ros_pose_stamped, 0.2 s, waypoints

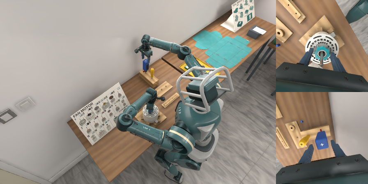R 605 -318 1021, 1 1 -100, 96 -27 0, 58. L 347 16 923, 0 0 -100, -37 93 0, 57. Base. Camera -11 625 2147, 35 -46 -82, -83 -56 -4
right_pose: {position: {x: 0.6054, y: -0.3175, z: 1.0208}, orientation: {x: -0.796, y: -0.605, z: -0.004, w: 0.000}}
right_gripper: {position: 0.0578}
left_pose: {position: {x: 0.3471, y: 0.0157, z: 0.9230}, orientation: {x: -0.188, y: 0.982, z: 0.000, w: 0.002}}
left_gripper: {position: 0.0573}
base: {forward: 0.0000, left: 0.0000, turn_left: 0.000}

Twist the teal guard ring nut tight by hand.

right_pose: {position: {x: 0.6054, y: -0.3176, z: 1.0207}, orientation: {x: -0.796, y: -0.605, z: -0.004, w: 0.000}}
left_pose: {position: {x: 0.3471, y: 0.0157, z: 0.9230}, orientation: {x: -0.322, y: 0.947, z: 0.001, w: 0.002}}
base: {forward: -0.0001, left: -0.0001, turn_left: 0.000}
